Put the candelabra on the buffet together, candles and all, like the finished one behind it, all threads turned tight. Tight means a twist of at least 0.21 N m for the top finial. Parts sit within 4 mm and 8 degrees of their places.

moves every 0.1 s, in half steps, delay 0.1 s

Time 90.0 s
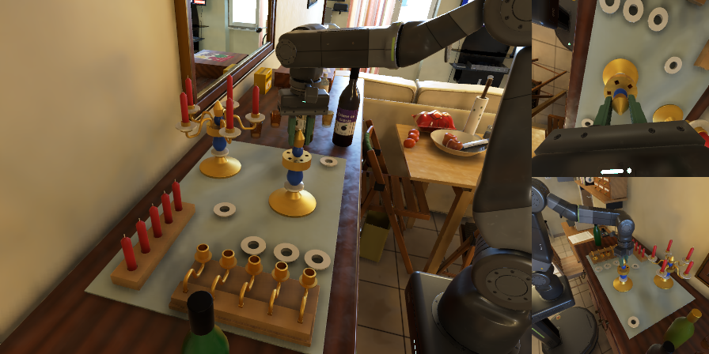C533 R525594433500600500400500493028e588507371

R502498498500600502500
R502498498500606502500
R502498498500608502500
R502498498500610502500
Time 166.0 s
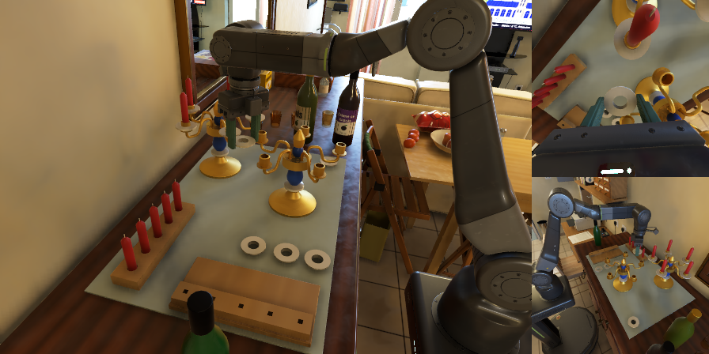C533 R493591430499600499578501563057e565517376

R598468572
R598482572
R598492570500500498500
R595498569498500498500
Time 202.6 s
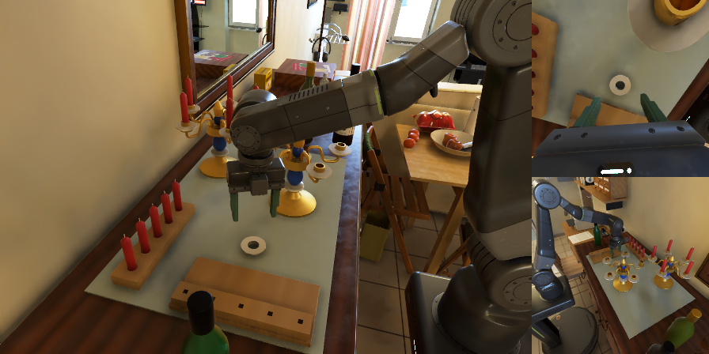C533 R499618388500600500598500521072e572511360

R504554499
R504532499
R502516500
R502508500
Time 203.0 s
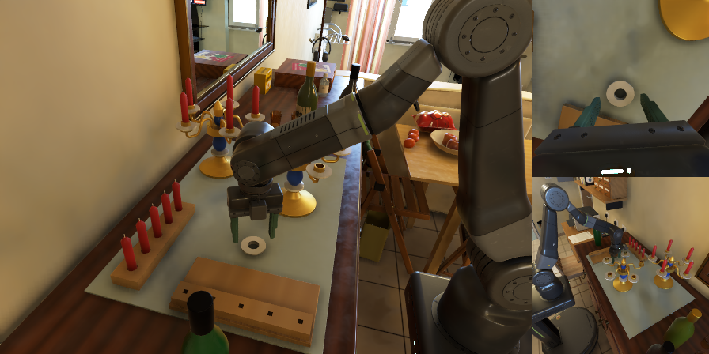C533 R499632388500600500598500520072e565514361

hold
hold
hold
hold
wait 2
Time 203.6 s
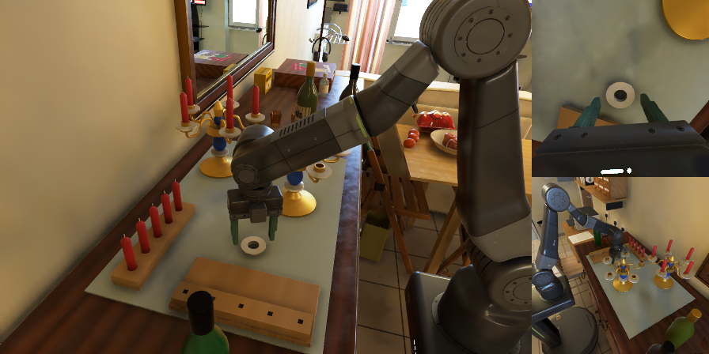C533 R499633388500600500598500520072e565515361

R502508502
R500518502
R500524502
R502524500
R504516499
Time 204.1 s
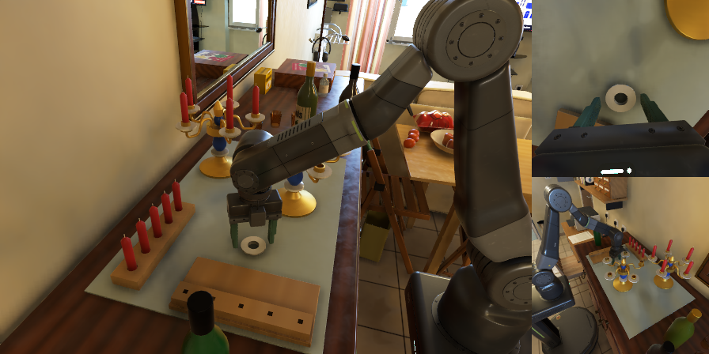C533 R498636388500600500598500520072e562516361

R502508500
R502502500
hold
R502498500500500500482
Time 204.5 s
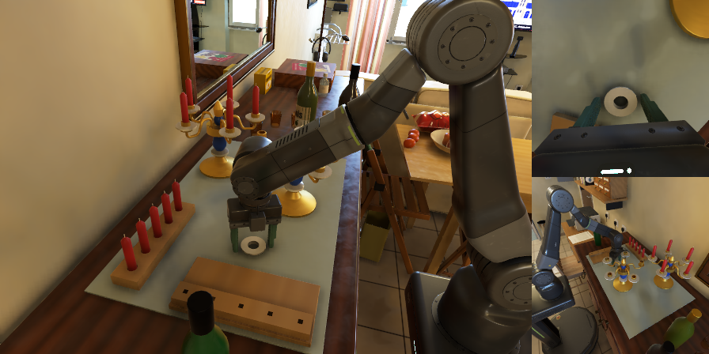C533 R499639388500600500598500520072e561517362

hold
hold
hold
hold
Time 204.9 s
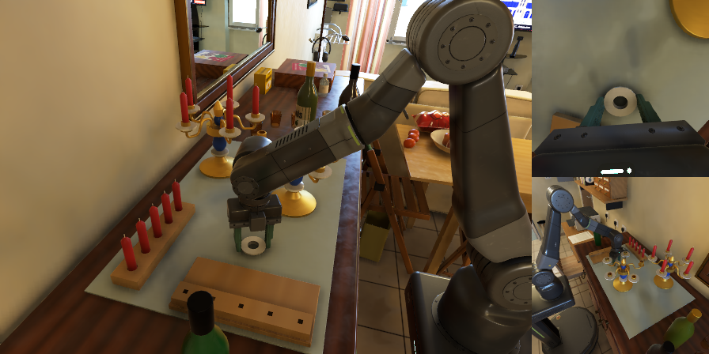C533 R499639388500600500598500520057e561517362

hold
R502486500
R502470500
R502446500
R502424500
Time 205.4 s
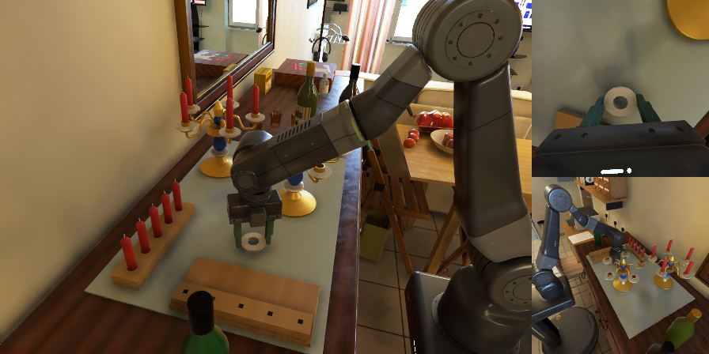C533 R499635388500600500598500520057e563516361

R502402500
R503388504
R502382514
R503384528500498498500
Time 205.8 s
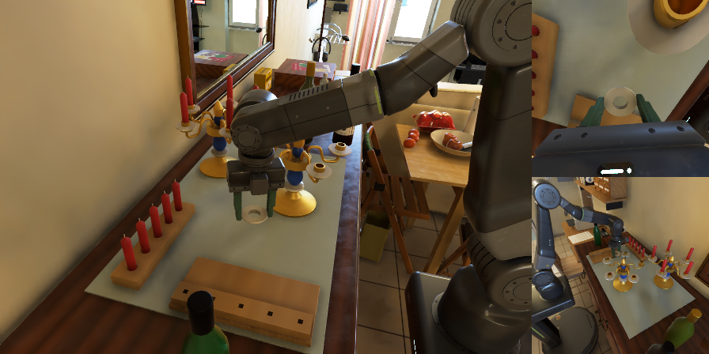C533 R499613389500600500598500520057e573510360

R504390546498496498500
R505400562498496500500
R506414578500494500500
R506430590502494498500
